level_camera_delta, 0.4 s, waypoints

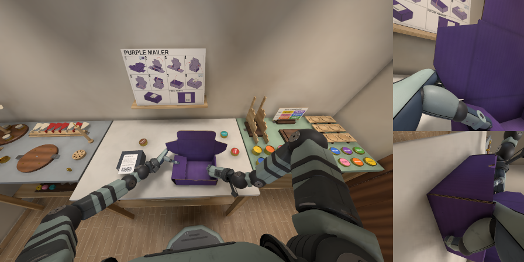R 99 705 328, 5 78 62, -99 -3 12, 16, tips 11 25 104, 17 55 105, 3 52 105, -10 51 102. L -106 647 391, 91 39 14, 2 28 -96, 81, tips 26 5 103, 17 -88 105, 3 -90 105, -11 -90 102. Base. Camera 727, 0 75 66, 100 0 0

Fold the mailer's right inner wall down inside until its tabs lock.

R504514502503499499484t502506499i500499500m500500499r500499499 L498507500501500502500t485501499i500498499m500500500r500501500 B500500500
